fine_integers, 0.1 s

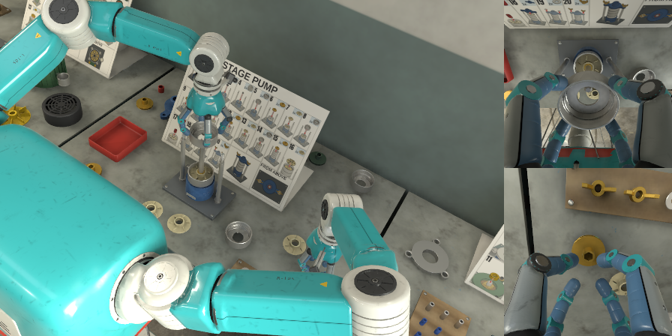R 398 -415 71, 0 0 -100, 60 80 0, 32, tips 0 -23 123, 22 0 123, 0 22 123, -22 0 123. L 441 -38 233, 0 0 -100, 71 -70 0, 64, tips 0 39 123, 38 0 123, 0 -38 123, -39 0 123. Base. Camera -220 -506 1004, 61 30 -74, 56 -82 13
39817,-41490,7096,-9859,-29786,-54,3187,0,-2327,12284,2247,0,12277,0,2201,12295,-2247,0,12290,44106,-3799,23346,-28975,-12117,59,6385,0,3884,12306,3826,0,12317,0,-3842,12282,-3882,0,12302,0,0,0

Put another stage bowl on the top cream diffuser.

39822,-41450,7118,-9869,-29791,-39,3249,0,-2371,12288,2295,0,12291,0,2306,12320,-2291,0,12304,44075,-3814,23203,-28974,-12119,57,4935,0,3326,12216,2900,0,12155,0,-3013,12134,-2877,0,12111,1,0,3
